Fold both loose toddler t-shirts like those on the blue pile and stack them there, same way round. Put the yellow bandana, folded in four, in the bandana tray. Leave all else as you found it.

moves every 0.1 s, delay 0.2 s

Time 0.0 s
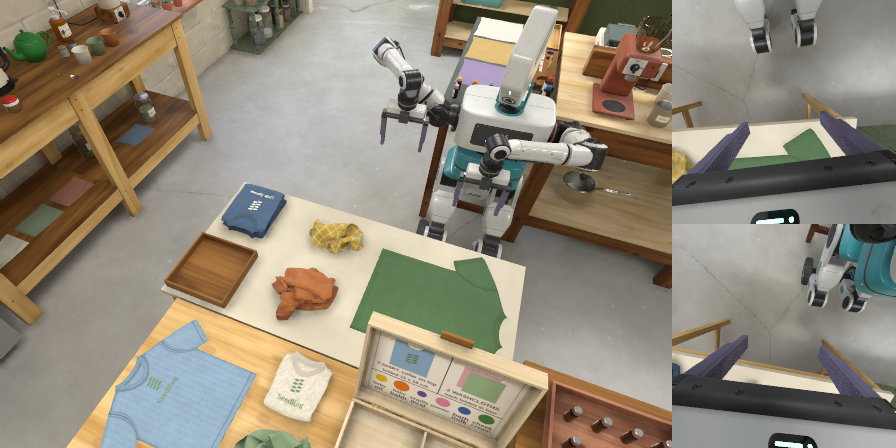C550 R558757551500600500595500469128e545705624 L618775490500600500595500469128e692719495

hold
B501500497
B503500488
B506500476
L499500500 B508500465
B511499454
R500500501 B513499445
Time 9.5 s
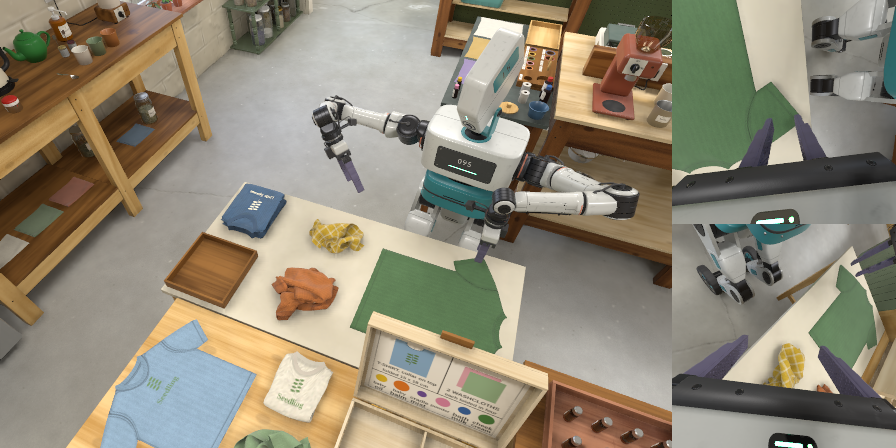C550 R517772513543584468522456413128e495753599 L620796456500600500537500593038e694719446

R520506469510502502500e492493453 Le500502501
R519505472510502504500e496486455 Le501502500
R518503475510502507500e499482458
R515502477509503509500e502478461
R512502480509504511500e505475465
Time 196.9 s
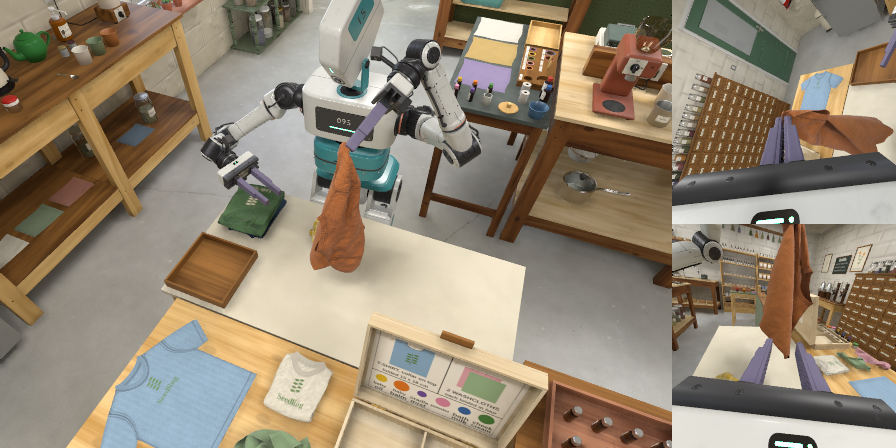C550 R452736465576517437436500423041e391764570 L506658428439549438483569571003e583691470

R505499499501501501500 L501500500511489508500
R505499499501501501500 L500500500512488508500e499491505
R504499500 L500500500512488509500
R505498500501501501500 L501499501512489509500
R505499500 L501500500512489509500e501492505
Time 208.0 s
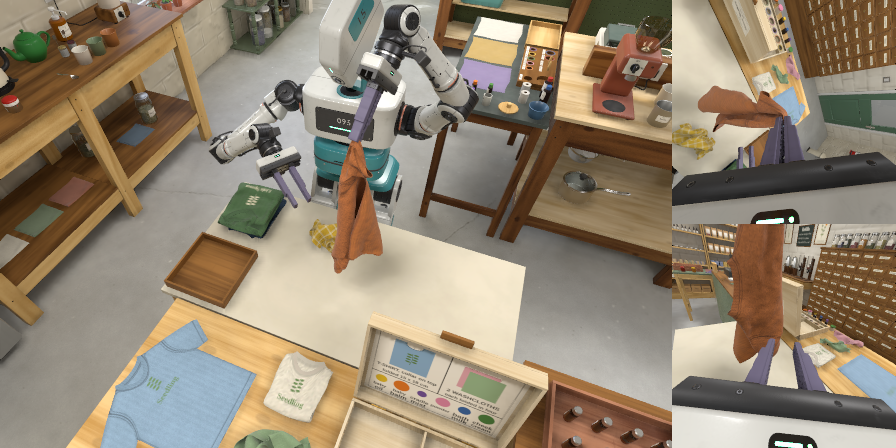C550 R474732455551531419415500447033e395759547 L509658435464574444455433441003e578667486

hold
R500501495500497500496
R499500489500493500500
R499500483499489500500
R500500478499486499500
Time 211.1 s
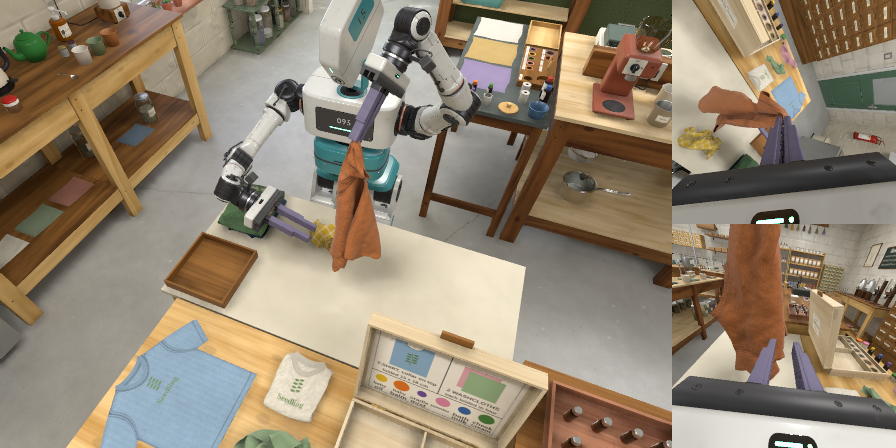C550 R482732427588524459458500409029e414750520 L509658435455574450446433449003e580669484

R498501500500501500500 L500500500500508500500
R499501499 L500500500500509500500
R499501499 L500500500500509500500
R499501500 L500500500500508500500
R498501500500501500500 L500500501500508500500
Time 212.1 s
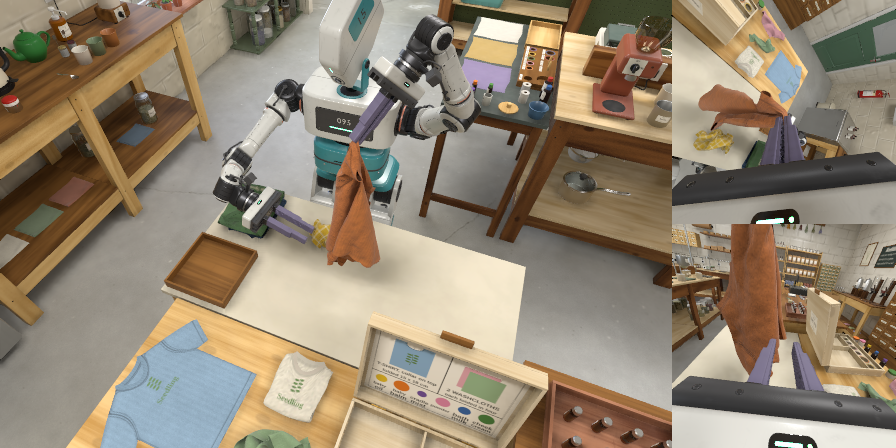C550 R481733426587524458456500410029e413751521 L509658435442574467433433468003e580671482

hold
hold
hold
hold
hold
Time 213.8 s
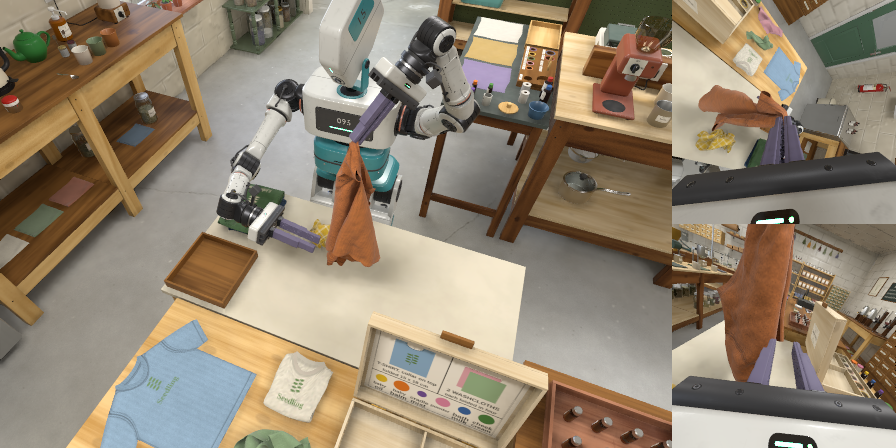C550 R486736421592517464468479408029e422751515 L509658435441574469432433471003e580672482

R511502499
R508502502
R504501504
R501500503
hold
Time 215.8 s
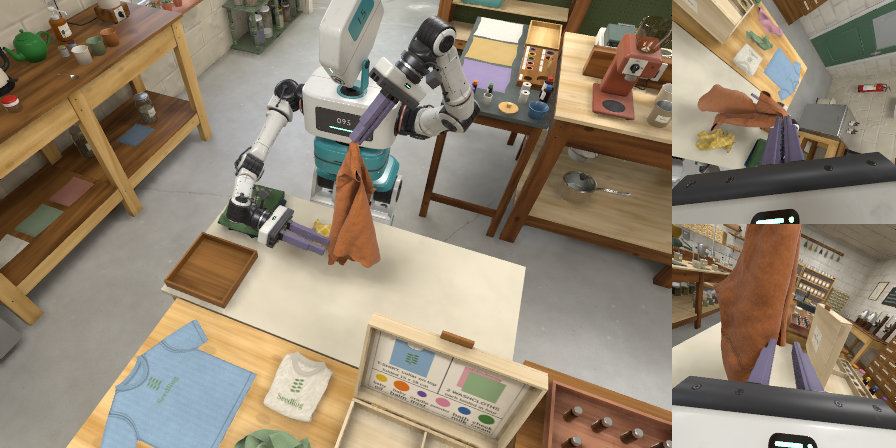C550 R493737419592516464468478408029e424752514 L509658435441574469432433471003e580672482

R510501496
R510501496
R510501496
R510500497
R509500498
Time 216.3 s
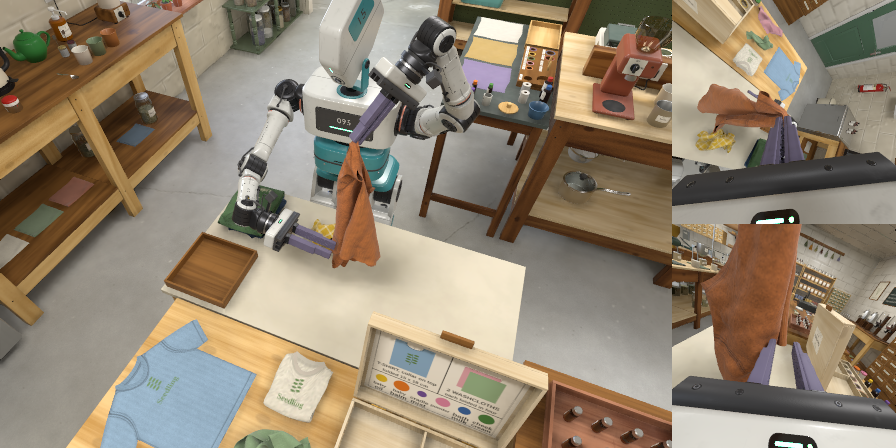C550 R497738417592516464468478408029e428751512 L509658435441574469432433471003e580672482

R506500499
hold
R501500500
hold
hold
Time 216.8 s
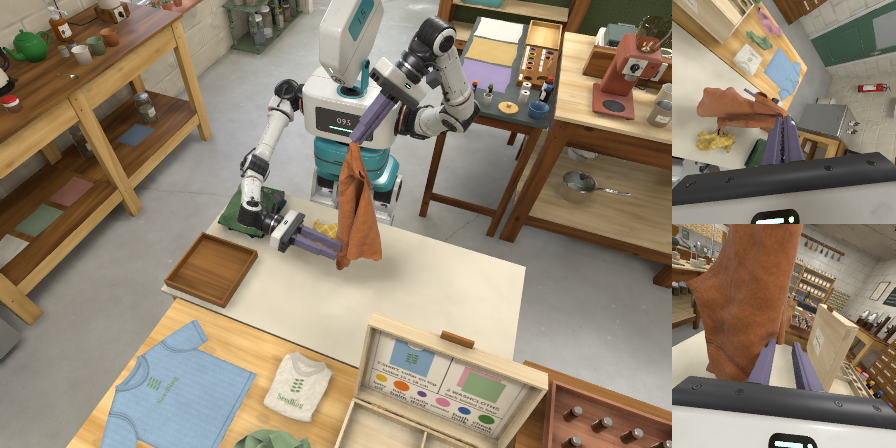C550 R501738416592516464468478408029e430751511 L509658435441574469432433471003e580672482

hold
R496500500500499500500
R492500501
R488500502501498499500
R486500503502498498500
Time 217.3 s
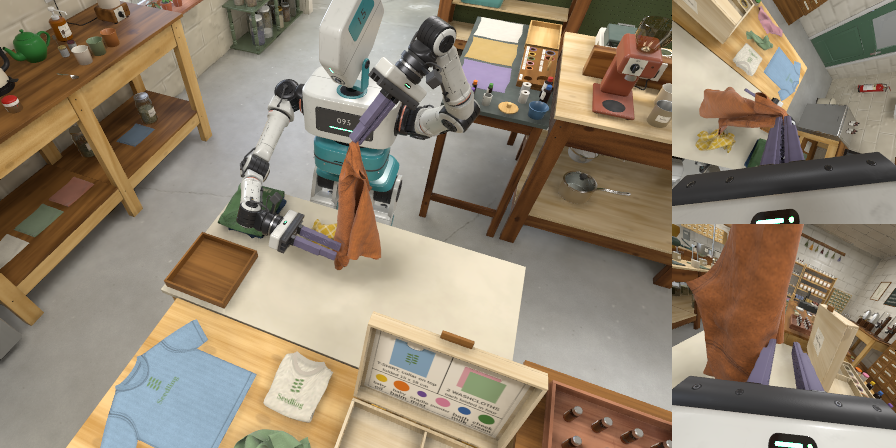C550 R500738416592516465469478408029e430750511 L509658435441574469432433471003e580672482

R484500503502498498500
R485500504502498499500
R491500503 Le504496505
Le507492509
Le508490511
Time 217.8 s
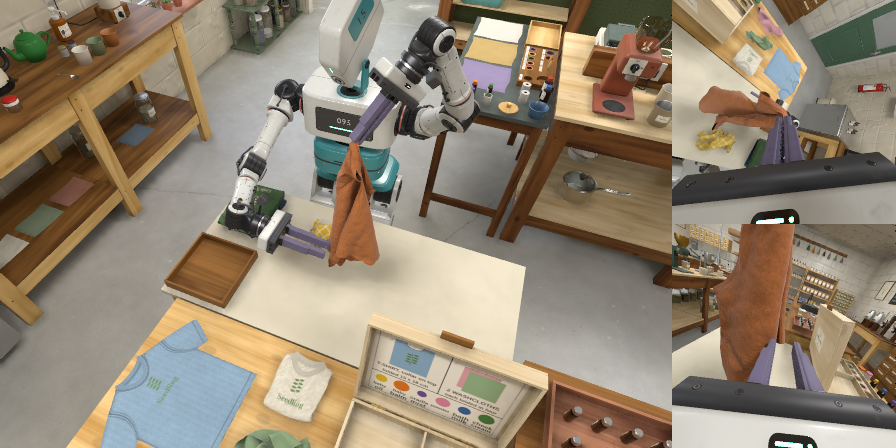C550 R492738418594515468471481406029e427749512 L509658435441574469431433471003e580672482

L500499500e508490511
Le507490511
Le506491512
Le505491512
Le504490512
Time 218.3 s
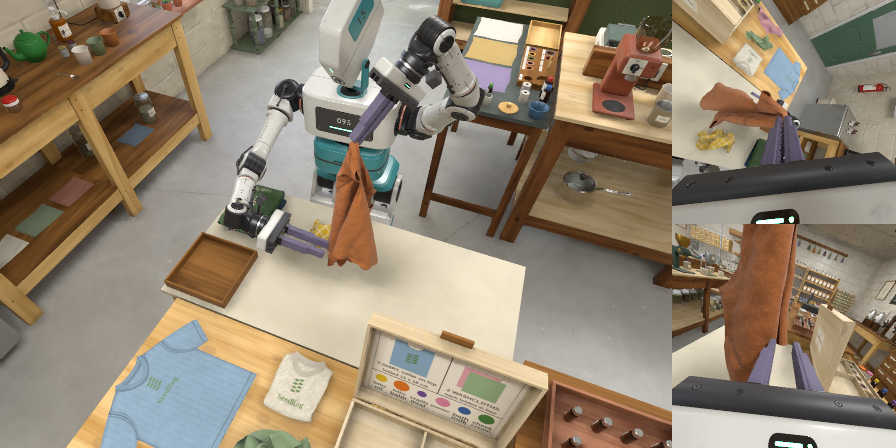C550 R492738418594515469472481406029e427748512 L509658435441574469431433471003e583667487

Le502490513
Le501491513
Le500491513
Le499490513
Le498490513
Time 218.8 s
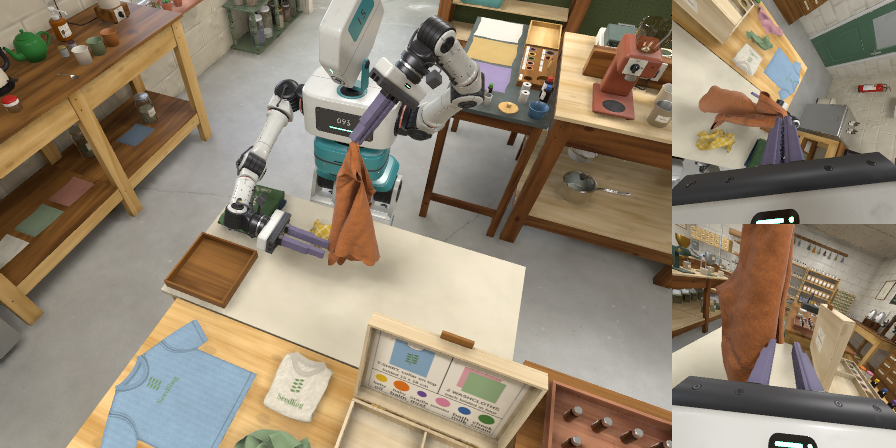C550 R492738418594515469472481406029e427749512 L509658435440574469432433471003e585662494

R498500500 Le498492511
R492500502500499499500 L500500501500501500500
R488500504501498498500 L500500501500503500500
R488500504 L500500500500506500500
R491500504 L500500500500508500500
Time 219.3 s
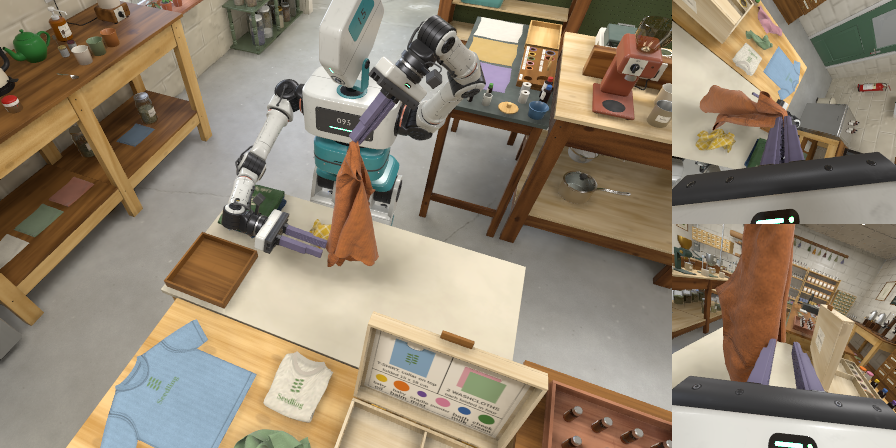C550 R490738419594514470472482406029e427748512 L509658435440574470431433472003e584658500

R492500504 L499500501500509500500
R492500504 L499500501500509500500
R492499505 L500500500500509500500
R492500505 L500500499500508500500
R492500505 L500500500500508500500
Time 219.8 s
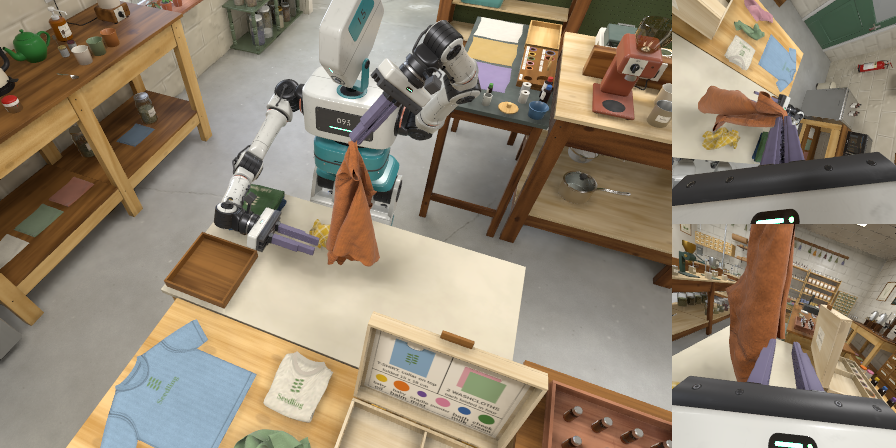C550 R485738421594514470473483405029e424749513 L509658436436574480428433483003e581660496

R493499505 L500500500500509500500
R493499506 L500500499500509500500
R493500506 L500503498501508500500
R495500504 L502506497503505500500
R497500502 L502503499502503500500e469509493
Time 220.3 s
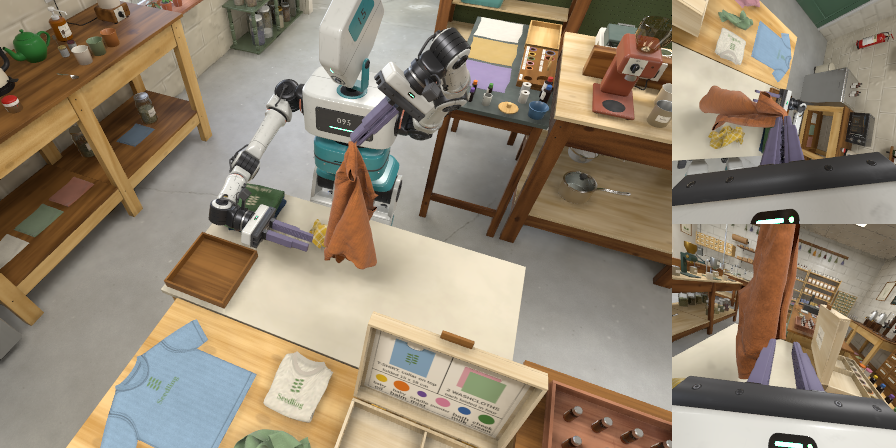C550 R481738424594514470473483405029e421750515 L509658435434574491426433494003e572662491

R498500502 L499498503498503500500e474507495
L498497505497502499500e487505497
Le495502498
hold
L500499500500501501500
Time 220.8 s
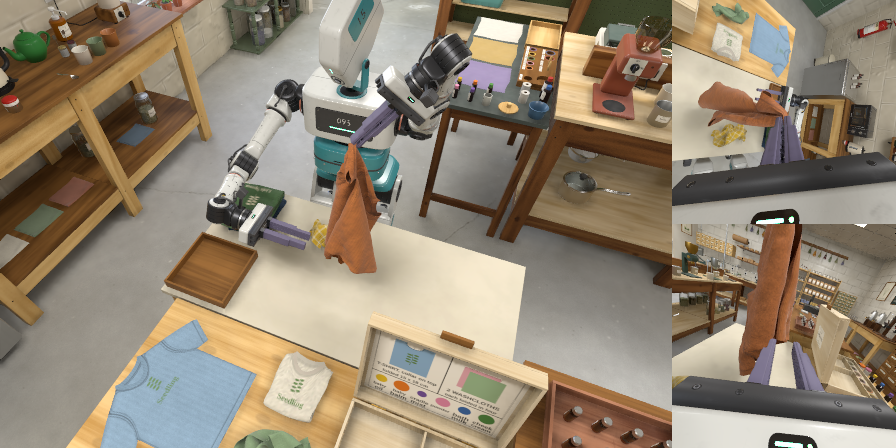C550 R479738425594514470473483405029e419751517 L509659435434575494425433498003e560666487

hold
hold
hold
hold
hold
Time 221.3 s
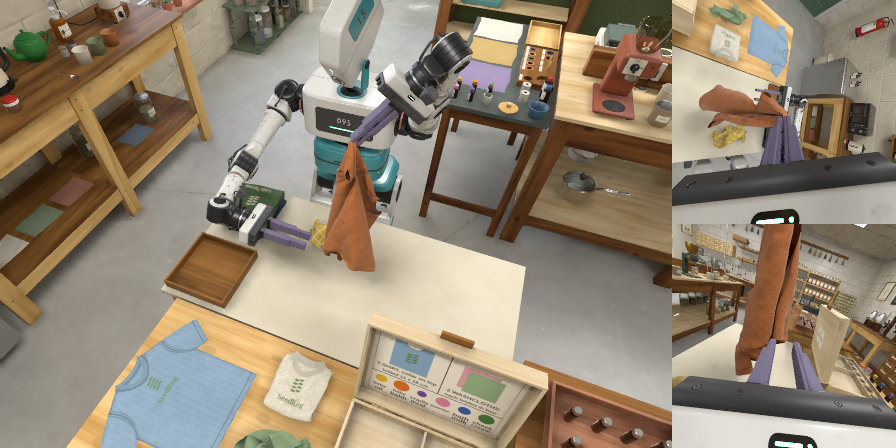C550 R479738425595514470473483405029e419751517 L509658436433574494426433499003e560666487

hold
hold
hold
hold
hold
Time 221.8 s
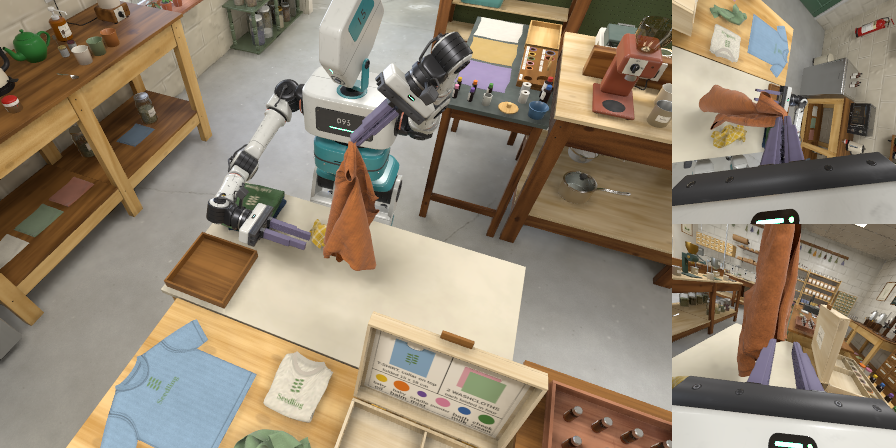C550 R479738425595514470473483405029e419751517 L509658436433574494426433499003e560666487

hold
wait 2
R495501503501501501500 L501499497498498499500e517487512
R490503506503502502500 L501502497496497498500e537475526
R485505511504504502500 L503506501494496498500
R480507514505505502500 L504510500492495498500e542481530
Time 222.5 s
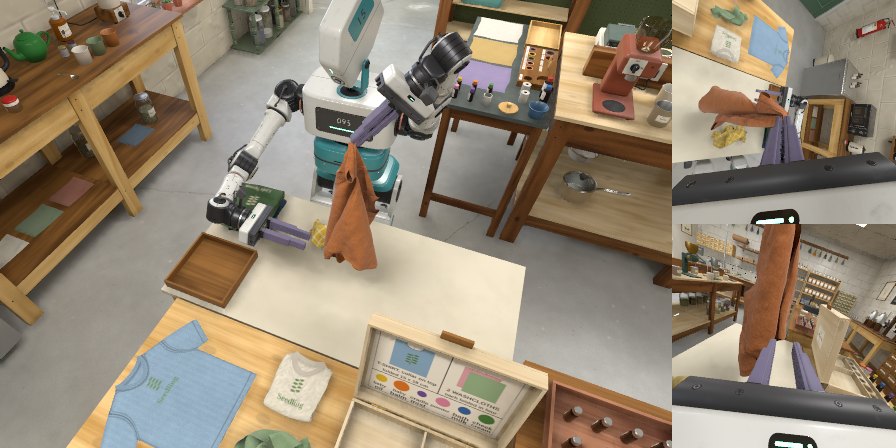C550 R478738425594515470473483405029e418751517 L509659435434575493425434498003e563664489

R476510516507505502500 L504512499491494497500e535489524
R477510516507505502500 L504512499491494496500e529493520
R478511516506505503500e484508520 L504512499491495496500e526495517
R479511516506505503500e485507520 L504512499491495497500e524497515
R480512516507505503500e485505520 L504513499492494497500e521499513
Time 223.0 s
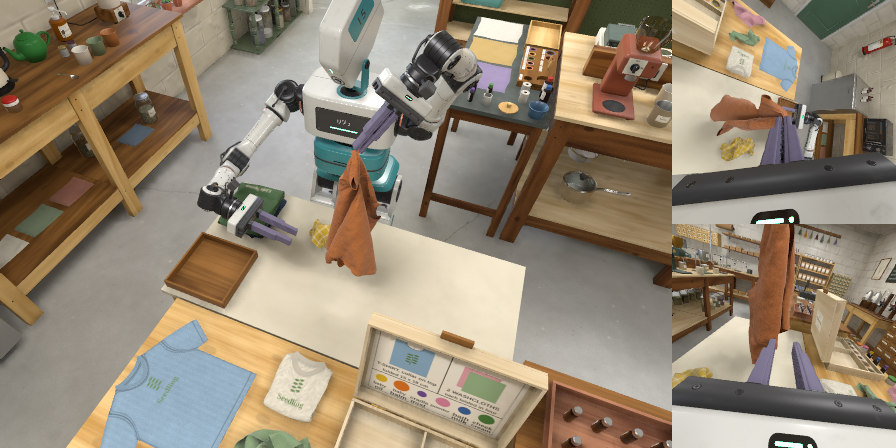C550 R468742433590522464465492407029e409756527 L511664434439576477422438500003e583655504

R480512516507505503500 L503513500492494497500e518501511
R480513515505505503500 L503513499492494496500e516501510
R481514515504504504500 L503514499492494496500e514501509
R481514515503504504500 L502514499491494496500e514503506
R482515516502504504500 L502515499491494497500e514506502
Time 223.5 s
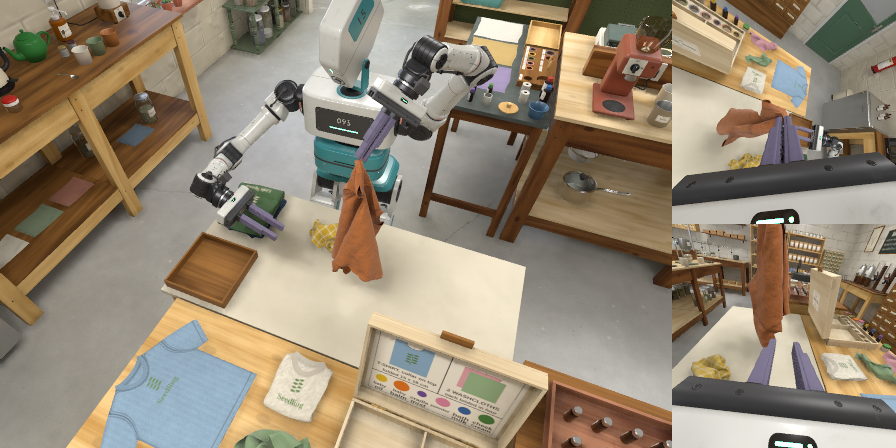C550 R456749441585532457455500411029e400759538 L513671434448575459418443501003e594655511

R483516516502503504500 L502514500492494497500e513506499
R483516515503503505500 L503515500492494496500e511506497
R484517515503504505500 L503516499492494496500e509505498
R484518515503504504500 L503516499492495497500e507504499
R487516513502503503500 L502512499493496497500e505502499
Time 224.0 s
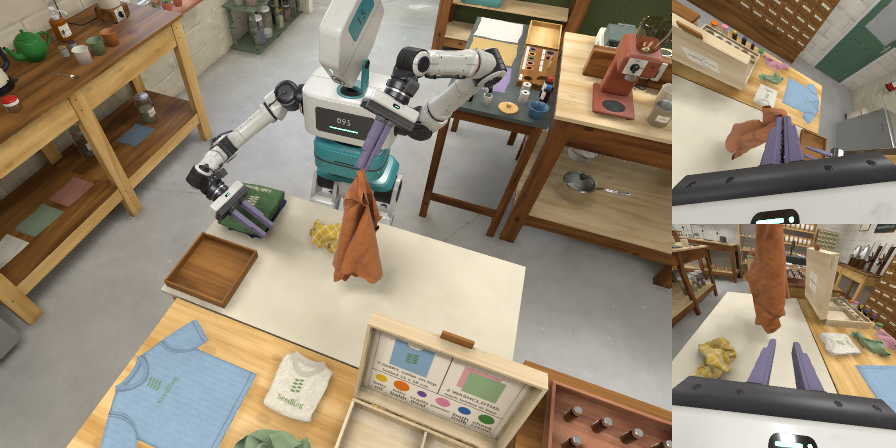C550 R446757450578541453449500414029e394760550 L514679434459570441414449500003e601657512

R491512509502502503500 L501509499495496498500e502501499
R496507505501501502500 L501506500e500501499
L501503500499500499500
R500500500
L500499500500500500500
